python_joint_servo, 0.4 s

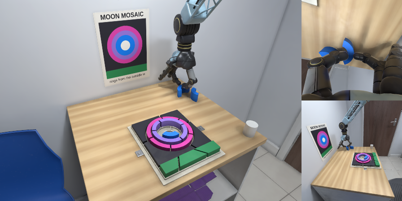R joints 20 60 15 74 -19 48 -21, 861 -162 47, 0 -1 -100, 93 36 0, 12, tips 0 -21 158, 30 116 164, 0 14 160, -30 112 167. Torso joints 530. Base. Camera 161 209 470, 80 -25 -55, -30 -95 -1
arm.servo_j([0.351, 1.050, 0.268, 1.296, -0.325, 0.832, -0.365])
arm.gripper.move(0.012)
arm.move_thumb(0.000, -0.021, 0.158)
arm.move_index(0.030, 0.116, 0.164)
arm.move_middle(0.000, 0.014, 0.160)
arm.move_ring(-0.030, 0.112, 0.167)
torso.move(0.530)
base.move(0.000, 0.000, 0.000)

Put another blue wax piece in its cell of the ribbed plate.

arm.servo_j([0.352, 0.947, 0.282, 1.410, -0.324, 0.828, -0.377])
arm.gripper.move(0.000)
arm.move_thumb(0.000, -0.020, 0.157)
arm.move_index(0.030, 0.116, 0.165)
arm.move_middle(0.000, 0.011, 0.159)
arm.move_ring(-0.030, 0.110, 0.168)
